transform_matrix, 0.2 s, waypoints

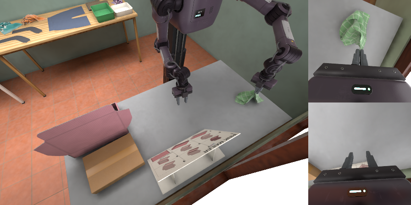R 385 -250 140, 21 0 -98, 16 99 3, 40. L 551 197 164, 10 13 -99, 97 19 12, 2. Base. Camera 774 -606 885, -52 22 -83, 45 89 -4
right matrix: -0.966 0.157 0.207 0.385 0.161 0.987 0.000 -0.250 -0.204 0.034 -0.978 0.140; gripper: 0.040
left matrix: -0.205 0.974 0.095 0.551 0.972 0.192 0.134 0.197 0.112 0.120 -0.986 0.164; gripper: 0.002
base: 0.000 0.000 0.000

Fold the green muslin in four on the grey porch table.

right matrix: -0.966 0.157 0.206 0.385 0.161 0.987 0.000 -0.250 -0.204 0.034 -0.978 0.140
left matrix: -0.109 0.976 0.189 0.549 0.993 0.098 0.067 0.179 0.046 0.195 -0.980 0.199; gripper: 0.000
